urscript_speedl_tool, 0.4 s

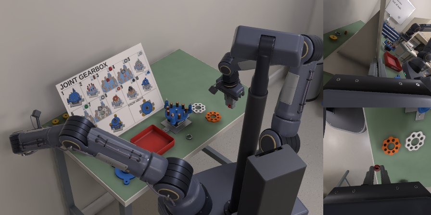R 281 1190 1383, 13 99 11, -67 0 75, 17. L -326 1174 1229, 79 21 58, 60 -50 -63, 3. Base. Camera 1282, 0 66 75, 100 0 0

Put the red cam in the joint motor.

speedl(in_tool([0.000, 0.000, 0.000, 0.00, 0.00, 0.00]), a=5) # right
rq_move(255) # right
speedl(in_tool([0.018, 0.001, 0.073, 0.00, 0.00, 0.00]), a=5) # left
rq_move(255) # left
set_base([0.000, 0.000, 0.000])
